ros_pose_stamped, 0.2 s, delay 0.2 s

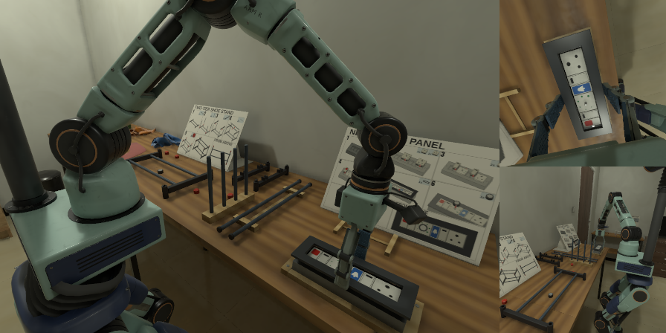R 318 -449 71, 0 0 -100, -100 1 0, 89. Base. Camera -124 -544 445, 71 61 -36, 65 -76 1
pose: {position: {x: 0.3184, y: -0.4488, z: 0.0714}, orientation: {x: -0.703, y: 0.711, z: 0.001, w: 0.002}}
gripper: {position: 0.0887}
base: {forward: 0.0000, left: 0.0000, turn_left: 0.000}

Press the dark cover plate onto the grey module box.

pose: {position: {x: 0.3176, y: -0.4490, z: 0.0556}, orientation: {x: -0.703, y: 0.711, z: 0.000, w: 0.002}}
gripper: {position: 0.0779}
base: {forward: 0.0000, left: -0.0001, turn_left: 0.000}
